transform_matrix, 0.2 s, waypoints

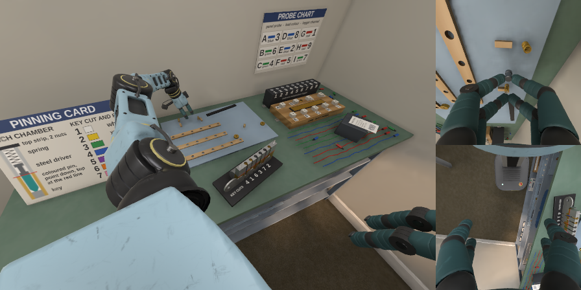R 282 -42 365, 0 0 -100, 0 100 0, 112, tips 19 -66 131, 19 66 131, -19 66 131, -19 -66 131. L 318 758 64, 34 -2 -94, 6 100 0, 7, tips 18 12 130, 19 -12 131, -19 -6 129, -19 7 129. Base. Head 59 47. Camera 93 72 577, 35 58 -73, 86 -51 0
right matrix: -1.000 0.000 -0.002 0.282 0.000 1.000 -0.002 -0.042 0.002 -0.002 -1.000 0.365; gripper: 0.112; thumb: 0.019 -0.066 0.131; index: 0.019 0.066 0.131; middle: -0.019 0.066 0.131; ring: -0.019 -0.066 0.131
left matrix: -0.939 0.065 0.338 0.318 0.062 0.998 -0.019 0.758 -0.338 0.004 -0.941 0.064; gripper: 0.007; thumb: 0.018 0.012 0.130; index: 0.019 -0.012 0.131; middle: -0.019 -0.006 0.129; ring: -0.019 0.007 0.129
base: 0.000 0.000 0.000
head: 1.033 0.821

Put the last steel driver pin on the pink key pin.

right matrix: -1.000 0.000 -0.001 0.282 0.000 1.000 -0.002 -0.043 0.001 -0.002 -1.000 0.365
left matrix: -0.936 0.082 0.344 0.330 0.077 0.997 -0.030 0.719 -0.345 -0.001 -0.939 0.100; gripper: 0.000; thumb: 0.018 0.006 0.128; index: 0.019 -0.004 0.128; middle: -0.019 -0.002 0.127; ring: -0.019 0.003 0.127
